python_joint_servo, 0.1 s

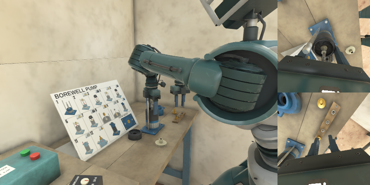R joints 81 81 -86 123 -95 86 -92, 355 -347 100, 1 -2 -100, -71 -71 1, 31. L joints 102 -16 -112 61 -67 74 -53, 445 -148 110, 1 0 -100, -81 58 -1, 70. Torso joints 324. Base. Camera 37 639 410, 52 -83 -22, -85 -52 -3
right.servo_j([1.405, 1.406, -1.504, 2.147, -1.663, 1.509, -1.609])
right.gripper.move(0.031)
left.servo_j([1.783, -0.287, -1.959, 1.069, -1.167, 1.287, -0.931])
left.gripper.move(0.070)
torso.move(0.324)
base.move(0.000, 0.000, 0.000)

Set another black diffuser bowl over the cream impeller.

left.servo_j([1.780, -0.286, -1.959, 1.070, -1.167, 1.284, -0.932])
left.gripper.move(0.082)
